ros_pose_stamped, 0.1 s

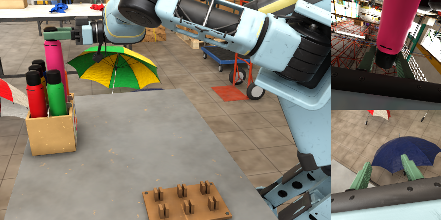R 665 -395 322, 73 -23 -64, -29 -96 2, 65. L 732 206 347, 83 56 1, -56 83 0, 42. Base. Camera 81 968 548, 33 -85 -42, -93 -36 1
right_pose: {position: {x: 0.6653, y: -0.3952, z: 0.3218}, orientation: {x: 0.897, y: -0.130, z: 0.417, w: 0.070}}
right_gripper: {position: 0.0646}
left_pose: {position: {x: 0.7320, y: 0.2063, z: 0.3474}, orientation: {x: -0.207, y: 0.674, z: 0.208, w: 0.678}}
left_gripper: {position: 0.0423}
base: {forward: 0.0000, left: 0.0000, turn_left: 0.000}

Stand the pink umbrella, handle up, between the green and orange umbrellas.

right_pose: {position: {x: 0.6651, y: -0.3952, z: 0.3218}, orientation: {x: 0.897, y: -0.130, z: 0.417, w: 0.070}}
left_pose: {position: {x: 0.7319, y: 0.2063, z: 0.3161}, orientation: {x: -0.207, y: 0.674, z: 0.209, w: 0.678}}
left_gripper: {position: 0.0323}
